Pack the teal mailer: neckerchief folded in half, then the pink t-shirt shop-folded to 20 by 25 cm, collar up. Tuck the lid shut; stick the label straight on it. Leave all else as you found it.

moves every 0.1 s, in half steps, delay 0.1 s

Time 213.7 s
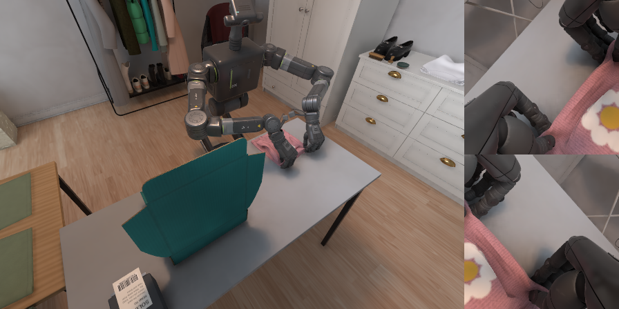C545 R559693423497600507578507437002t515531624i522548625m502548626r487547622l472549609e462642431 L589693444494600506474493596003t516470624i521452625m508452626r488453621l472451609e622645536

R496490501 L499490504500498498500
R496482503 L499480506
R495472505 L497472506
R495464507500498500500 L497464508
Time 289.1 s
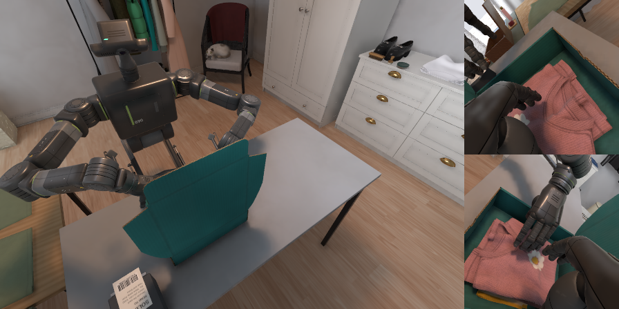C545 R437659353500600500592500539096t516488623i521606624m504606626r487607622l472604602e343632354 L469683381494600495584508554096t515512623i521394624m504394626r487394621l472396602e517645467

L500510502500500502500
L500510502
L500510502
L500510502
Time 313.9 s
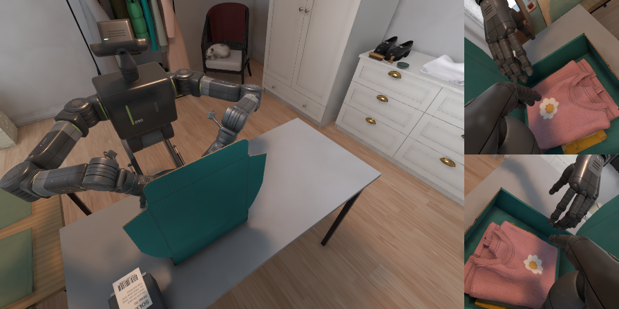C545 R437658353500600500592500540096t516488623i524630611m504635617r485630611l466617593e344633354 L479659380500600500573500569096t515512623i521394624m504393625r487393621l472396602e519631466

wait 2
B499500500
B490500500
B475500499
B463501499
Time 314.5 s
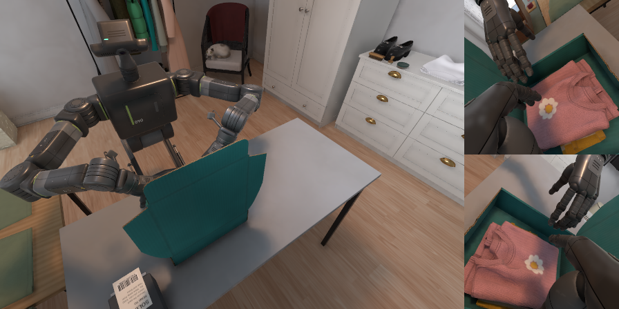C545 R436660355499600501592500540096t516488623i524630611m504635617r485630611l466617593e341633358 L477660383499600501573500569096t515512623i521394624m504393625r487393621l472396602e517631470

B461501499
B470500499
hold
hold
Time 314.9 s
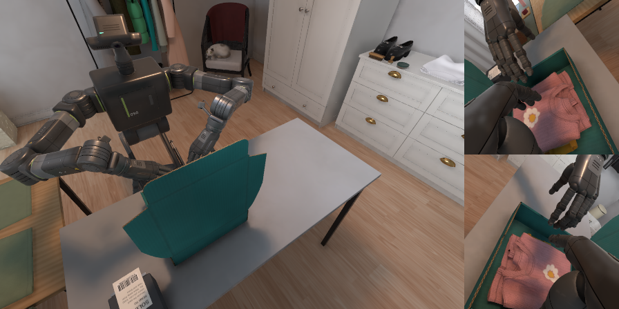C545 R427657369500600499592500540096t516488623i524630611m504635617r485630611l466617593e335633368 L468657396500600499573500569096t515512623i521394624m504393625r487393621l472396602e510631480

hold
hold
hold
hold
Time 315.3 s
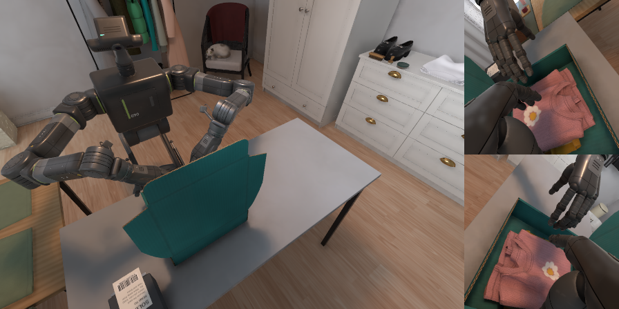C545 R429659366500600500592500540096t516488623i524630611m504635617r485630611l466617593e335633367 L470659393500600500573500568096t515512623i521394624m504393625r487393621l472396602e510631479

hold
hold
hold
hold
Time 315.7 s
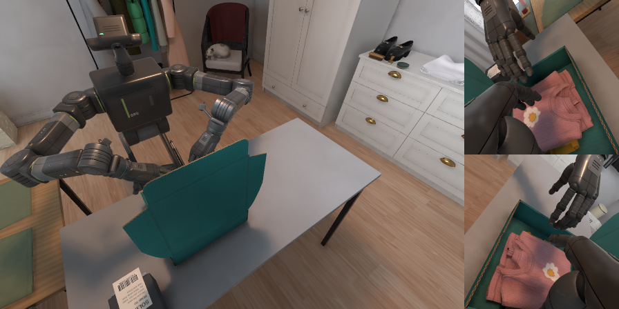C545 R428659366500600500592500540096t516488623i524630611m504635617r485630611l466617593e335633367 L470659393500600500573500569096t515512623i521394624m504393625r487393621l472396602e510631479

hold
R500490502500504500500t499508502i498480512m500467509r503472511l506486510 L511490505496498501500t500496501i500507501m500504500r500504500l500503502
R502484500500508498500t499513502i497467515m500462509r503467511l506481513 L526484505491494505500t500491501i500513501m500510500r500510500l500507504
R504480501500510498500t500514501i498468512m500466505r502470507l505482512 L537478507489490509500t500488501i500514501m500512500r500512500l501509504
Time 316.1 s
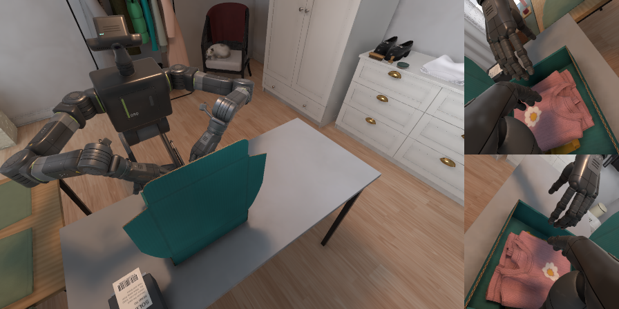C545 R429657366500600500593500537096t515494625i522612621m504608625r487608621l471606601e335632367 L472657394499600497572503570093t515508624i521402625m504398625r487398621l472399604e511631481

R504478499499510496500i499481504r500486501 L541476507489490509500t500487500i500512500m500512500r500512500l501509504
R504476499499512496500t500505499i500488500m500490500r500489500l501493503 L545472508487490510500t500488500i500512500m500512500r500512500l500508503
R504474499501514496500t500504500i500489500m500488500r500488500l500492503 L547472508487488510500t500487500i500510500m500512500r500512500l500509502
R504472499500514498500t500505500i500488500m500488500r500488500l500489502 L551470509484488512500t500493500i500504500m500510500r500505500l500509501
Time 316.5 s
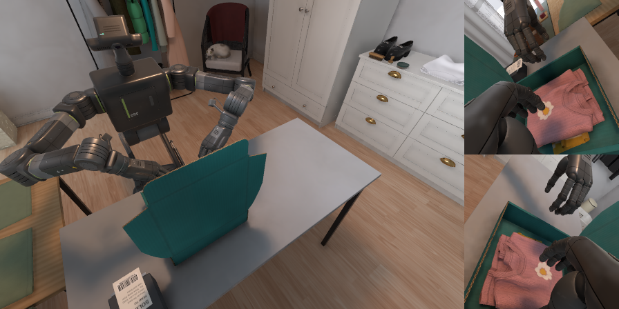C545 R430653366503600500596498530069t515505625i521588625m504589625r488589622l473591609e334631367 L481652394492599488566514574062t515492624i521417626m505413625r487414621l472410609e513632488

R506468497501516496500t500508500i500495500m500495500r500495500l500495501 L553468509484486512500t500495500i500502500m499505500r500505500l500507501
R509466495499516496500t500502500i500496500m500496500r500496500l500499499 L557468509482486514500i500502500m499500500l500503500
R509466495501518496500t500502500i500498500l499504498 L558466507480484514500t500490499i500506499m500501499
R511464495501518496500t500499500i500499500m499500500l499503498 L558468507480484514500t500499500i500501500m500501500e505508537
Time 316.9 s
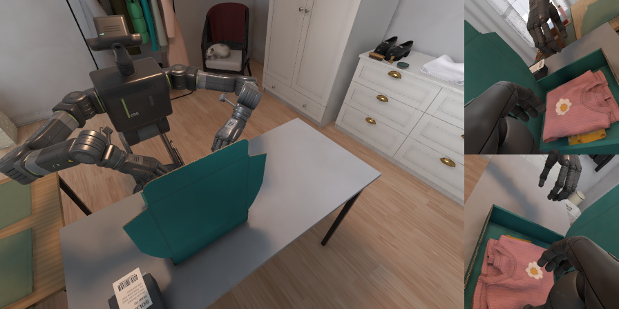C545 R432647364505600499598495519056t515510625i521581625m504582625r488581622l474582611e334628367 L492646395485596475556529578052t515486624i521421625m504418625r487418621l472417609e515634496

R511462493501520496500t500506500i500497500m500499500l499501498 L554468505478482513500i500499500m500502500e505506537
R511460491499520496500t500501500i500499500l499506498 L546472500478482515500e504508535
R511458491499522494500t500503500i500497500m500498500l499500498 L541476495478482517500e501516526
R513456492499522494500i500501500m500499500 L534478490485480522500
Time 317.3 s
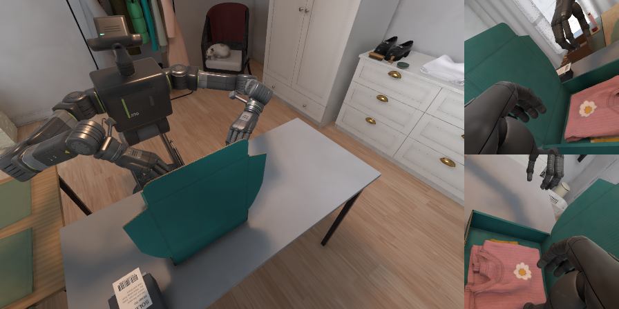C545 R434640363508600498600492505052t515513625i521579626m504581625r488581622l473585609e336624367 L502641394479589459543546578052t515487624i521420625m504420625r487419621l472417609e516636503

R515456490501524494500t500501500 L530482486493478525500
R516456488501524494500 L526484483498478528500
R516454486501524494500 L527484481500478530500
R516452486499524494500 L527484481502476531500
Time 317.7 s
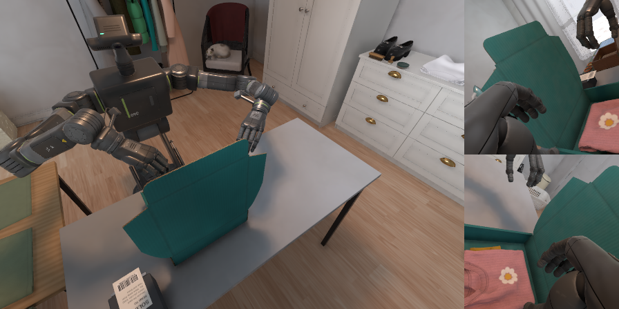C545 R438631360511599497599488488052t515513625i521580625m504580625r488581622l472583609e338619368 L508637391469583453521554581052t515487624i521420625m504420625r487419621l472417609e515638503

R518452488499524494500e516466504 L527484481502476531500
R520452488499526494500 L524484483502476531500
R520450486499526494500 L524484483502476533500
R520450484499526494500 L524486483502476533500
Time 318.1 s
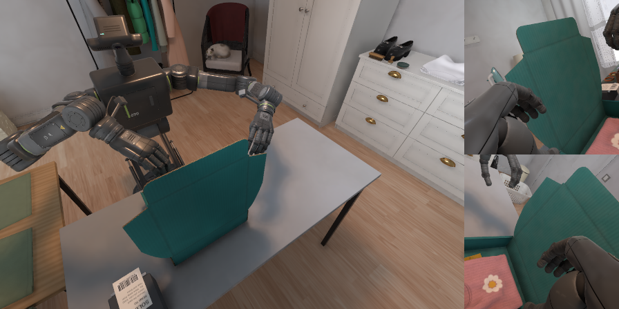C545 R442622357515599495594484471052t515513625i521580625m504580625r488581622l472583609e342612368 L513634387460576448495554584052t515487624i521420625m504420625r487419621l472417609e515638503

R520452484499524494500 L522488483502476531500
R520452484495524491500 L522488483502476531500
R520452484493522491500 L520486484500476530500
R522452485491522491500 L518490484502476531500e502486500
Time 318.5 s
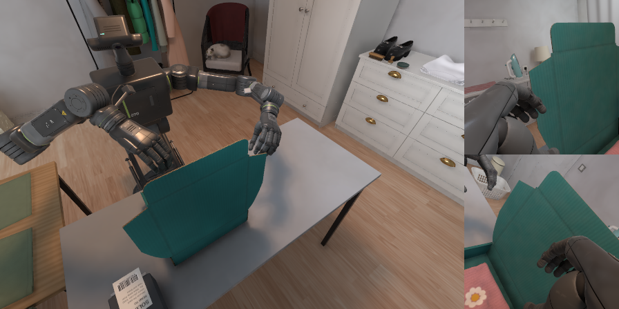C545 R447612353518598489588479457052t515513625i521580625m504580625r488581622l472583609e347607370 L518632383453567442470549582052t515487624i521420625m504420625r487419621l472417609e515637502

R525452481491522491500 L516490486502476531500
R525454481491522491500 L516490486502478531500
R525454479493522491500 L516490488500478528500
R525456481493520491500 L514492488500478528500
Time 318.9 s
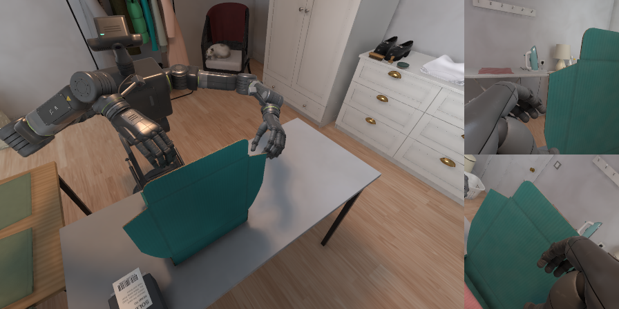C545 R453603349522596481579471445052t515513625i521580625m504580625r488581622l472583609e353601372 L521630380449557435448539576052t515487624i521420625m504420625r487419621l472417609e516634503

R525458481493520491500 L511492489501478526500
R525460481493520491500e532472518 L509492491503480527500
R525460479493520491500 L509494491503480527500
R523460481493518491500 L507494491501482524500
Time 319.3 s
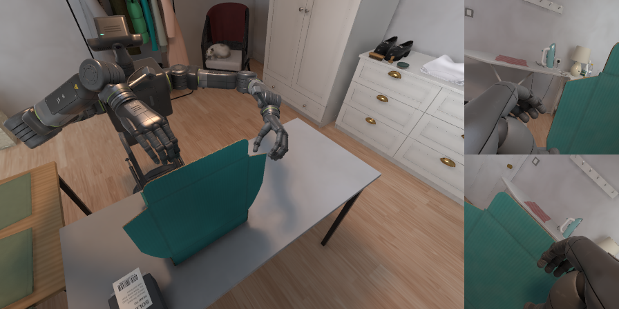C545 R459595344524593474568465436052t515513625i521580625m504580625r488581622l472583609e360596376 L524629377449549429431527567052t515487624i521420625m504420625r487419621l472417609e516631503

R523464481493516493500 L505496493501482522500
R523466481493516493500 L505496495501484522500
R522468483495514493500 L503496494501484522500
R520468484495514493500 L502498496501484520500
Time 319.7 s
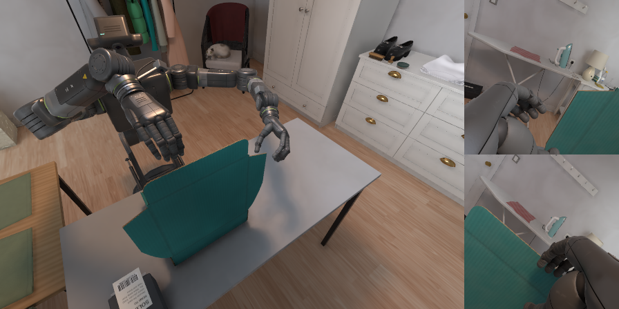C545 R464589340525591468560459431052t515513625i521580625m504580625r488581622l472583609e367592380 L526629376451541423421515559052t515487624i521420625m504420625r487419621l472417609e516629503

R518470484495514493500 L501496496502486518500
R516474486495512495500 L501496496502488516500
R514476488497510496500 L499498496500490514500
R511478489497510496500 L498498498500490512500
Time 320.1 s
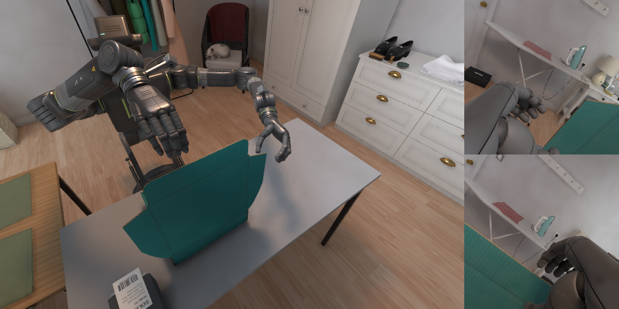C545 R468584337525589463552455427052t515513625i521580625m504580625r488581622l472583609e374589384 L527629375453536419415505552052t515487624i521420625m504420625r487419621l472417609e516627503

R509482491497508496500 L498498500501490510500
R505488495 L498496500501494506500
R498494498498502498500
hold
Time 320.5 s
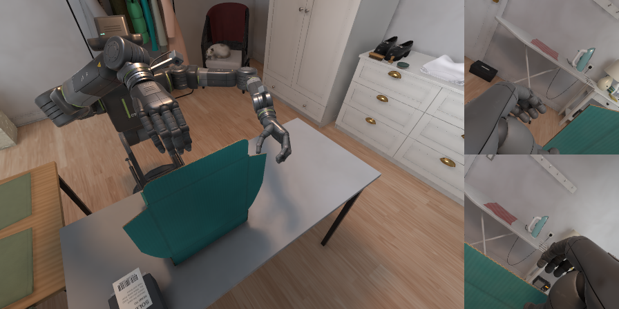C545 R470581336526588461549453426052t515513625i521580625m504580625r488581622l472583609e377588387 L527629374455534418412500548052t515487624i521420625m504420625r487419621l472417609e516627502

L496498501500500500500
hold
R498498502 L498498502
hold
hold
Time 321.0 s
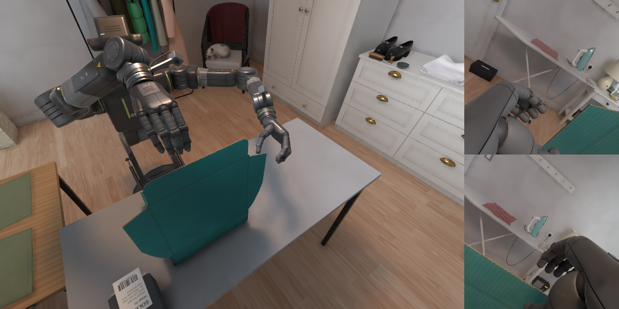C545 R470581335526588461548453426052t515513625i521580625m504580625r488581622l472583609e377588386 L527629374455534418412500548052t515487624i521420625m504420625r487419621l472417609e516627502

hold
hold
R494498501 L492496499
R492498499
hold
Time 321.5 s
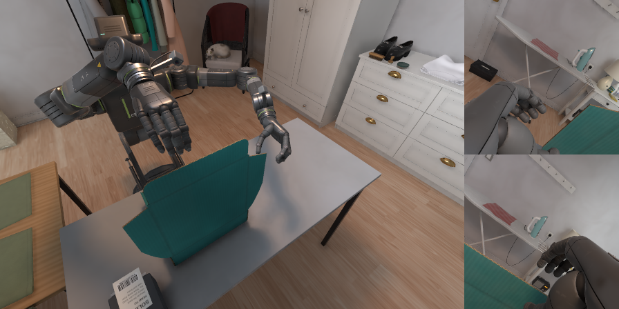C545 R469581335526588460548453426052t515513625i521580625m504580625r488581622l472583609e376588386 L527629374455534418412500548052t515487624i521420625m504420625r487419621l472417609e516627502

hold
hold
R500504500t500502500i500497500m500497500r500497500l500496500
R502512496t500508500i500492500m500492500r500492500l500494500
R503520490t500502500i500498500m500499500r500494500
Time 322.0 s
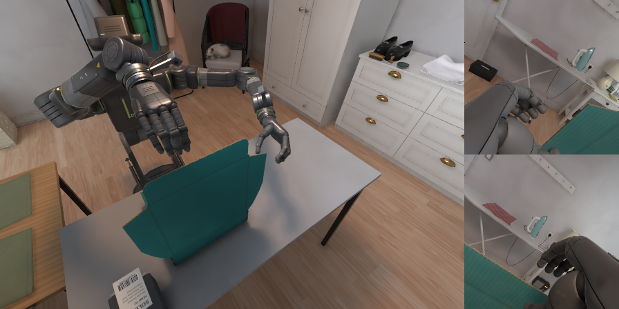C545 R470582335526588461548453426049t515514625i521579626m504579625r488579622l472580609e376589386 L527629374455534418412500548052t515487624i521420625m504420625r487419621l472417609e516627502

R505526489t500510498i500495499m500498499r500494500l500495500
R506528487t500503500i500496500m500496500l500495500
R508528487500500500500t500504500i500495500m500495500r500497500
R506528487t500502500i500497500r500498500
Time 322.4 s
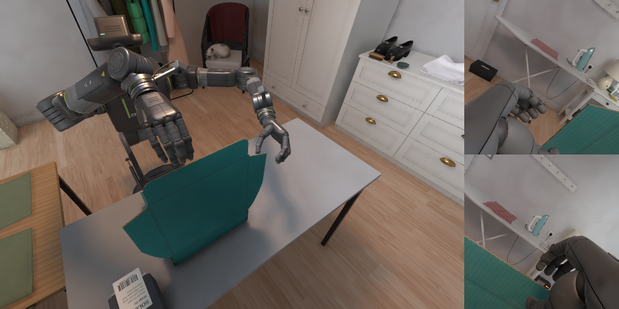C545 R471587333526588461548453426036t515522624i521572625m504574625r488572622l472574609e377592384 L527629374455534418412500548052t515487624i521420625m504420625r487419621l472417609e516627502

R505526489t500505499i500498500
R503522488t501513497i500493499m500497499
R503518490t500502500i500499500m500499500
Rt500507499i500495499m500497500
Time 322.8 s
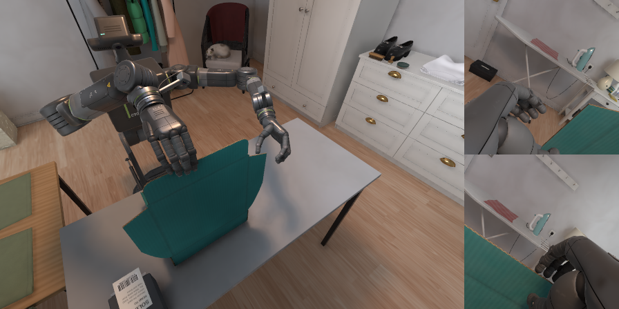C545 R473593330526588461548453426024t516530623i521567625m504570625r488571622l472573609e378595384 L527629374455534418412500548052t515487624i521420625m504420625r487419621l472417609e516627502

R498502500t499493502i500503501m500500501
R496498501
hold
Rt500497500
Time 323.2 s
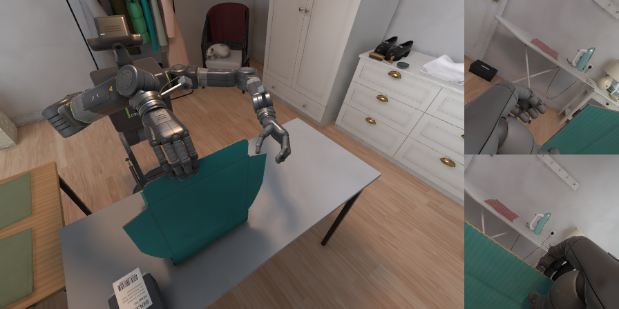C545 R474594330526588461548453426029t515525624i521569626m504570625r488570622l472573609e378595383 L527629374455534418412500548052t515487624i521420625m504420625r487419621l472417609e516627502

Rt500506500i500494500m500495500r500495500l500495500
Rt500506500
Ri500493500m500494500r500495500l500495500
Rt500505500i500493500m500494500r500495500l500495500
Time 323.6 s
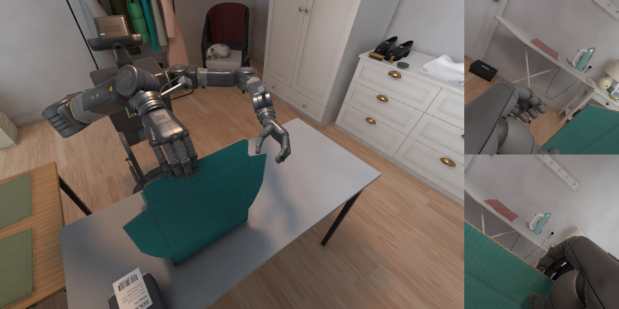C545 R473594329526588461548453426021t515529625i521564626m504566626r488566622l472568609e378595383 L527629374455534418412500548052t515487624i521420625m504420625r487419621l472417609e516627502

Rt500504500i500493500m500495500r500495500l500495500
Rt500505500i500493500m500494500r500495500l501495500
Rt500505500i500493500m500494500r500495500l501495500
Rt500505500i500493500m500494500r500495500l500495500
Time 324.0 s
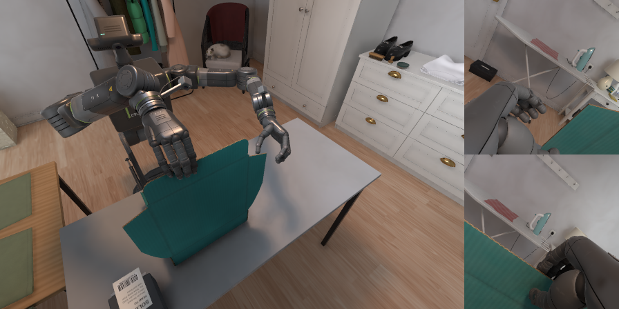C545 R473594329526588461548453426008t515534625i521556626m504559626r488560622l472562609e378595383 L527629374455534418412500548052t515487624i521420625m504420625r487419621l472417609e516627502

Rt500505500m500494500r500495500l500495500
Rt500503499m500499499r500494500l500494500
Rt501508497i499494498m500500499r500491500l500491500
Rt501513495i499493497m500500498
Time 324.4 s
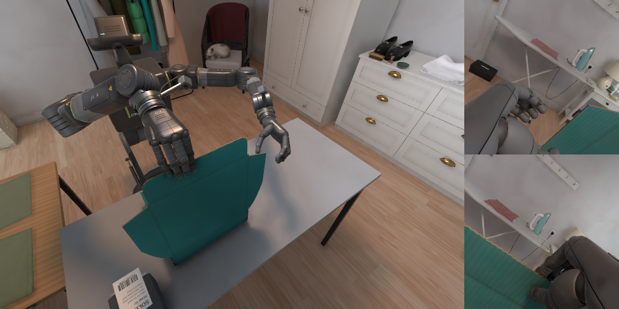C545 R473594330525588461548453426005t515534626i521553626m504553625r488554622l472556609e378595384 L527628374455534418412500548052t515487624i521420625m504420625r487419621l472417609e516627502

Rt502517494i499493497m500498499l501499500
Rt502516495i500495498r500497499l502498499
hold
Rl501499500
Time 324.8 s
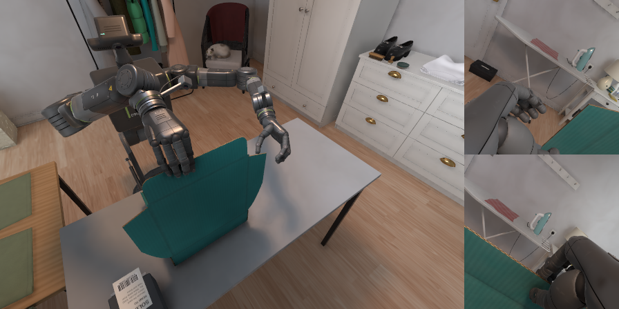C545 R473594330525589461549454426003t515533625i521550626m504552624r487549622l472553610e379595384 L527629374455534418412500548052t515487624i521420625m504420625r487419621l472417609e516627502

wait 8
Ri500497499r501497499l499499499
hold
hold
R496498501e494496501
R494500503496500498500
R493500505493500495500
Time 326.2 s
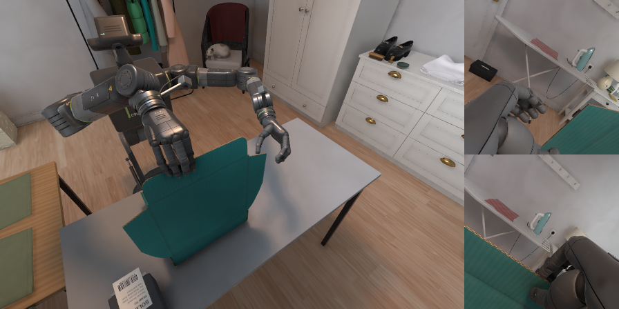C545 R473594330525589461549454426002t515534625i522550626m504552624r487549623l472553609e377594383 L527629374455534418412500548052t515487624i521420625m504420625r487419621l472417609e516627502

R493500505491500493500
R491500505489500493500
R491502507489500493500l501499500
R489504509487500490500
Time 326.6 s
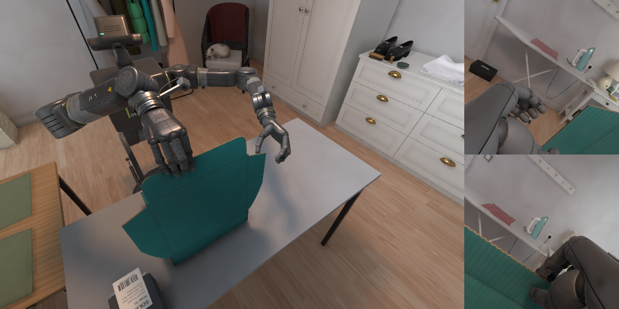C545 R473594331529585456547447429003t515534625i522551626m504552624r487549622l472553609e373596381 L527629374455534418412500548052t515487624i521420625m504420625r487419621l472417609e516627502

R489504511485500490500
R489506511485500490500
R491508509485500490500
R491510509485500488500
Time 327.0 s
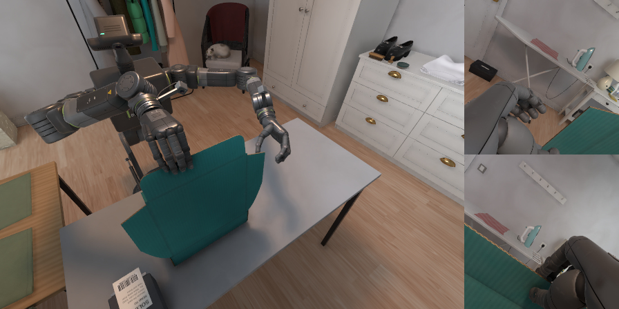C545 R471594333534579448544438435003t515534625i522552626m504552624r487549623l472554610e368598377 L526628374455534418412500548052t515487624i521420625m504420625r487419621l472417609e516627502

R491512509485502490500
R491514509485502490500
R491514509485500490500
R491516507487500490500e483514490
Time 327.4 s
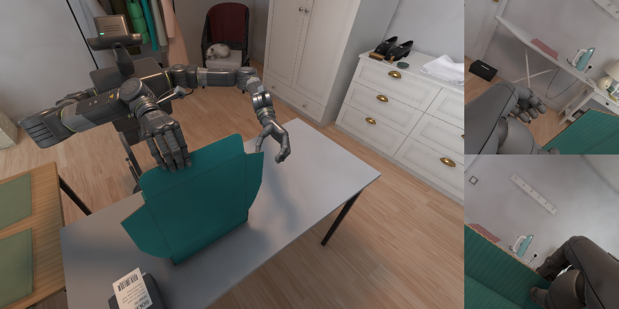C545 R470594335539571441539429441003t515534625i522553626m504552624r487549623l472554610e364601375 L526628374455534418412500548052t515487624i521420625m504420625r487419621l472417609e516627502

R493518505487500490500
R498498498500500500500i499493497r501496498l501497499
hold
hold
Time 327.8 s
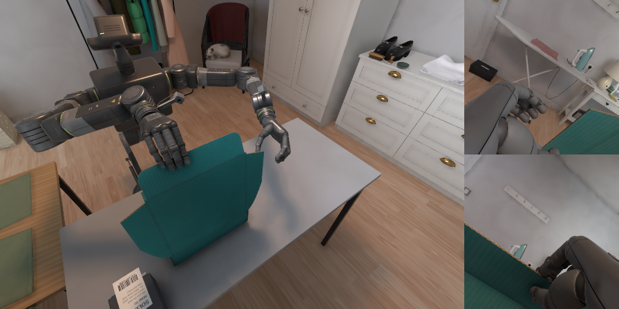C545 R469595336541568439538427444003t515534625i522553626m504552624r487549623l472554610e363600375 L526629374455534418412500548052t515487624i521420625m504420625r487419621l472417609e516627502

hold
hold
hold
hold
